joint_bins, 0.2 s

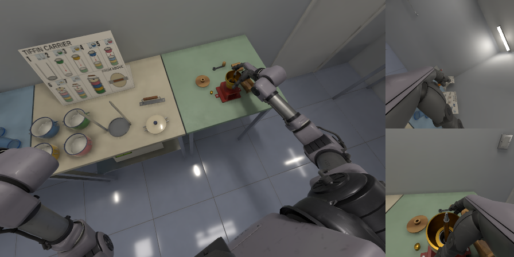R joints -1 45 96 36 -44 59, 544 -504 137, 38 40 -83, 77 -64 4, 96, tips 16 -11 123, 26 106 124, 5 104 125, -11 40 66, -27 38 60. L joints 25 16 128 138 79 -55, 586 379 483, 97 21 9, 20 -98 9, 96, tips 15 12 123, 26 -105 124, 5 -106 125, -16 -106 122, -40 -102 103. Torso joints 547. Base. Camera 207 -30 784, 31 -19 -93, -54 -84 0

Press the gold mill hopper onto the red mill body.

118 148 140 135 130 144 255 128 128 128 128 128 128 128 128 128 128 128 128 128 128 128 128 127 128 128 128 128 255 128 128 128 128 128 128 128 128 128 128 128 128 128 128 128 128 128 128 128
